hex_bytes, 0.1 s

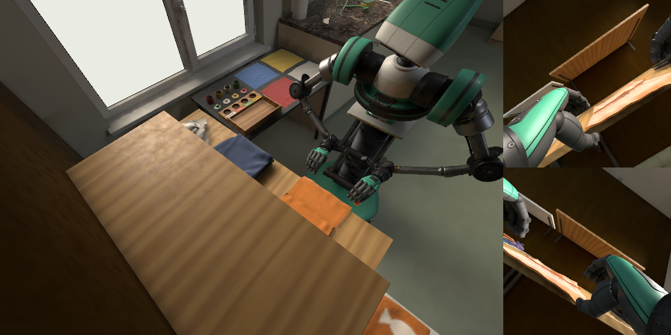R 253 919 624, -50 44 -75, -26 -90 -35, 44, tips 15 17 124, 21 76 125, 4 76 125, -12 76 122, -27 79 109. L 393 921 482, -66 57 -49, 44 82 37, 52, tips 15 -13 124, 21 -80 125, 4 -80 125, -13 -81 121, -28 -82 109. Base. Camera 949, -5 81 58, 100 6 0

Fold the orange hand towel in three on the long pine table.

8057B884C7D48017F48C38008008008008008008008008008008008008008008007FF81A8597BD80B7F374C800800800800800800800800800800800800800800800800800800
